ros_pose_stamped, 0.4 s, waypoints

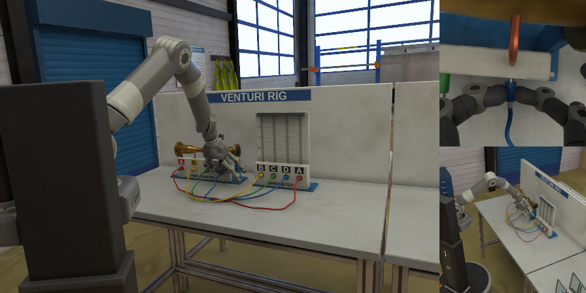R 656 -376 57, 39 -21 -90, -49 -87 0, 7, tips 0 -19 159, 30 94 176, 0 12 161, -30 94 176. Base. Camera -824 -316 479, 98 -4 -20, -5 -100 -6
pose: {position: {x: 0.6556, y: -0.3763, z: 0.0565}, orientation: {x: 0.942, y: -0.248, z: 0.219, w: 0.055}}
gripper: {position: 0.0070}
thumb: {thumb_x: 0.0000, thumb_y: -0.0188, thumb_z: 0.1587}
index: {index_x: 0.0303, index_y: 0.0940, index_z: 0.1761}
middle: {middle_x: 0.0000, middle_y: 0.0115, middle_z: 0.1613}
ring: {ring_x: -0.0303, ring_y: 0.0945, ring_z: 0.1764}
base: {forward: 0.0000, left: 0.0000, turn_left: 0.000}

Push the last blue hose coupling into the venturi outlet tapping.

pose: {position: {x: 0.6555, y: -0.3755, z: 0.0557}, orientation: {x: 0.942, y: -0.248, z: 0.219, w: 0.055}}
gripper: {position: 0.0250}
thumb: {thumb_x: 0.0000, thumb_y: -0.0249, thumb_z: 0.1581}
index: {index_x: 0.0303, index_y: 0.1110, index_z: 0.1671}
middle: {middle_x: 0.0000, middle_y: 0.0232, middle_z: 0.1603}
ring: {ring_x: -0.0303, ring_y: 0.1105, ring_z: 0.1679}
base: {forward: 0.0001, left: 0.0000, turn_left: 0.000}
